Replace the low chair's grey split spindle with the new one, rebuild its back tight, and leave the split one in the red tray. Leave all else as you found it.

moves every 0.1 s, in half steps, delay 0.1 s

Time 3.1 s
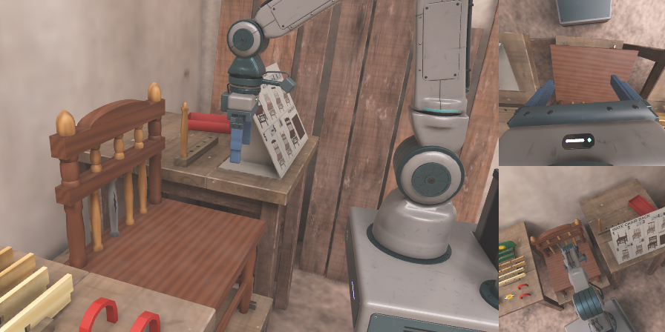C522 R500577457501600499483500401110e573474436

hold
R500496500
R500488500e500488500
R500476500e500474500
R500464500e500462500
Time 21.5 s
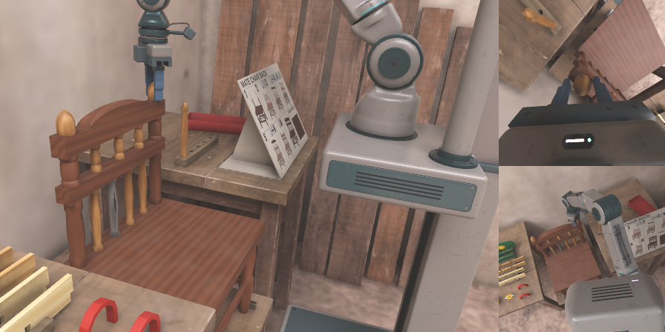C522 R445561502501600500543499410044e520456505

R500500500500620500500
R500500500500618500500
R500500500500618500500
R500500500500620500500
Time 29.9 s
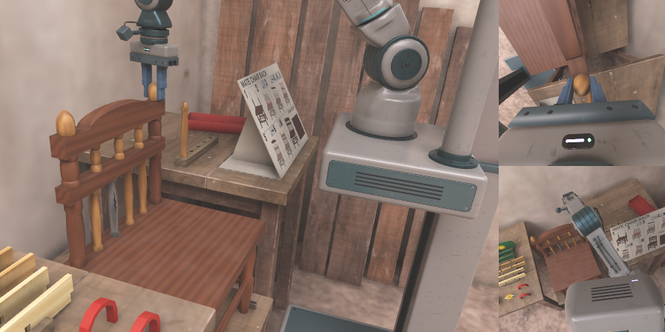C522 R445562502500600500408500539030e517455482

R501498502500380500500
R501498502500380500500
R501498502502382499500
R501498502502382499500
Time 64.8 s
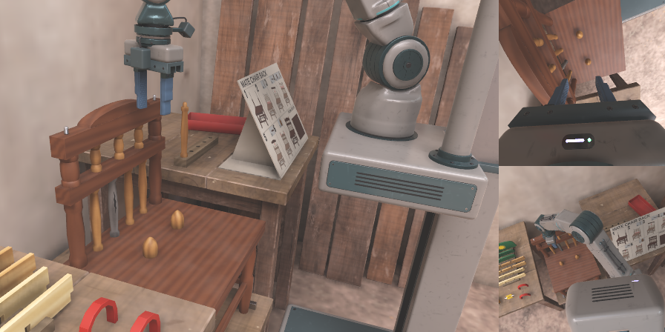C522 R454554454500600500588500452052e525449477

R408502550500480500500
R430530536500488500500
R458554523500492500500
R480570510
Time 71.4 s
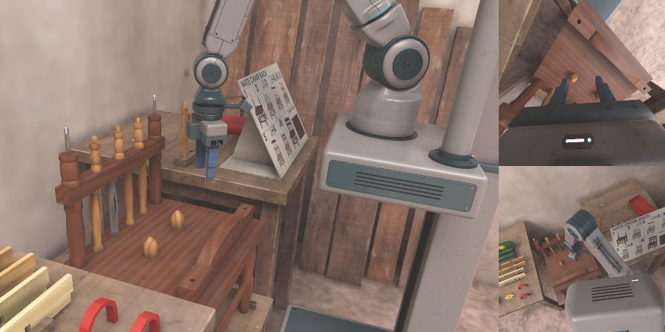C522 R480593473500600500538500407052e517456476

R448428596500586500500
R441440586500572500500
R434456571500554500500
R427476557500534500500
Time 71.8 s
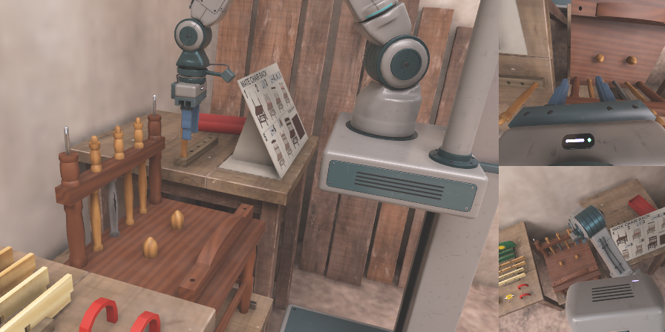C522 R470580490500600499485499401052e522451482

R423492543500518500500
R422500531
R428504525
R449512516
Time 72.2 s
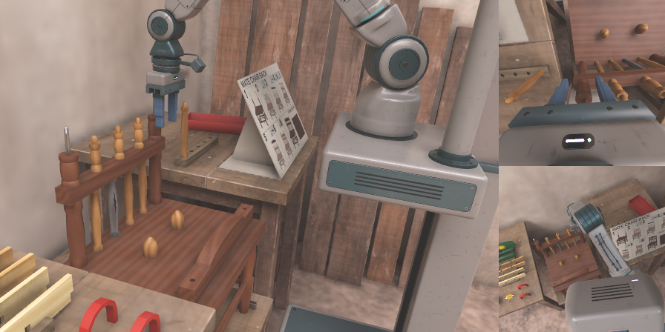C522 R453577500500600499468499405052e515457486

R472516508
R488510503
R498504501500500500460
R500500500500500500460
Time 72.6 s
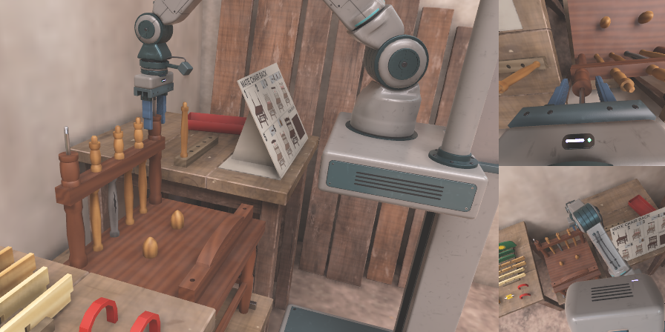C522 R445580502500600499469499405052e510462487

R500500500500500500460
hold
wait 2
R500470500
R500436500
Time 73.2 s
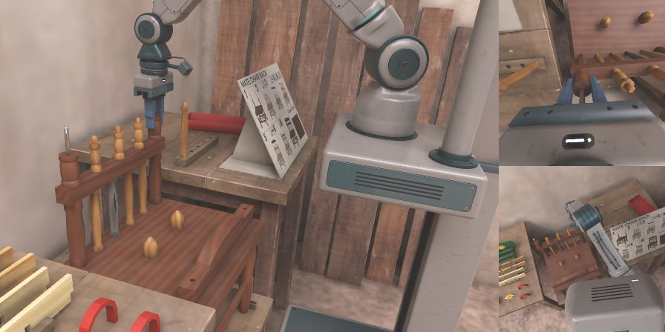C522 R445580502501600499469499405031e510463487

R501402502
R501384502
R502386499
R507402496
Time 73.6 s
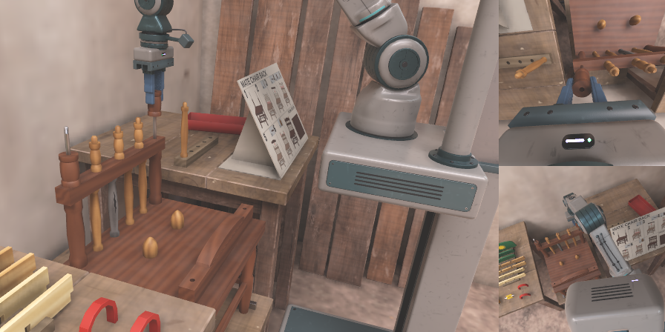C522 R445561502500600499469499405031e518454486

R525438486
R548472474
R574500459
R589520450
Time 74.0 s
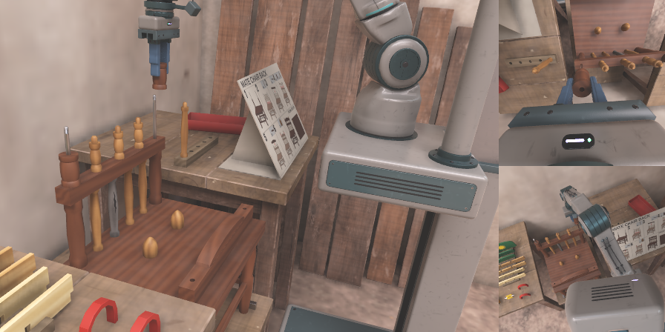C522 R451546499500600499469499405031e528447485

R581548455
R559574466e504498481
R531604482
R512624492
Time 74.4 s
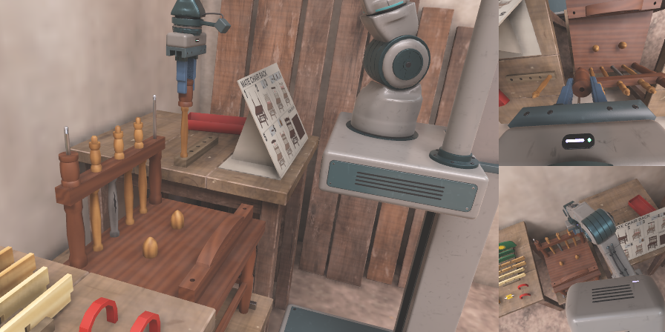C522 R467556490500600500469500405031e535442481

R502634499
R498634501
R498634501
R500634500
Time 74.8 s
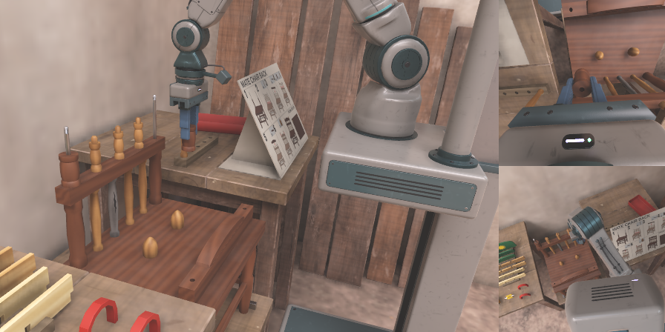C522 R469584489501600500469500405031e519453481

R500630500
R498620501
R500596500
R500570500
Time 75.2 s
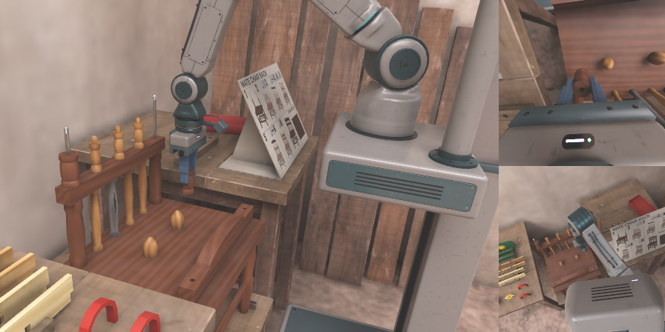C522 R469609489501600499468500405031e502472483

R500550500
R500536500
R500520500
hold
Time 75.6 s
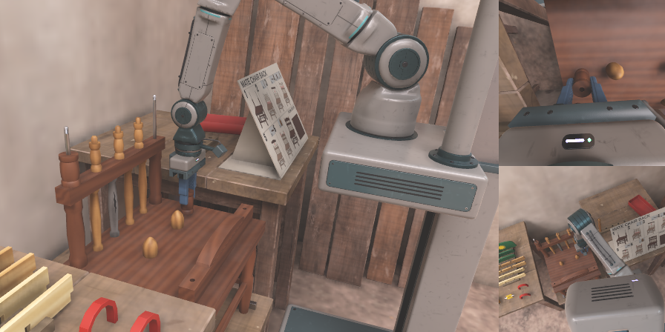C522 R469624489501600499468500405031e496482485

hold
R500500500
R500496500500500500521
hold
